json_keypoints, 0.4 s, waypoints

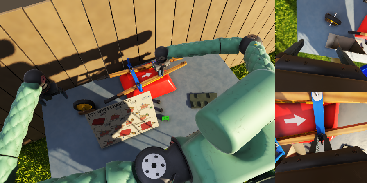R 722 -73 161, 0 0 -100, 15 -99 0, 16. L 628 601 403, 0 0 -100, 0 -100 0, 110. Base. Camera -5 283 1303, 49 -11 -87, -35 -93 -8
{"right": {"points": [722.2, -72.3, 281.3, 719.2, -54.9, 161.3, 724.6, -90.1, 161.4]}, "left": {"points": [628.4, 601.4, 523.2, 628.2, 536.4, 403.2, 628.2, 666.4, 403.2]}, "base": [0.0, 0.0, 0.000]}

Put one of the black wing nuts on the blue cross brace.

{"right": {"points": [721.6, -72.9, 279.8, 728.2, -65.9, 159.8, 714.1, -80.1, 159.9]}, "left": {"points": [628.3, 601.4, 523.2, 628.2, 536.5, 403.1, 628.2, 666.5, 403.2]}}
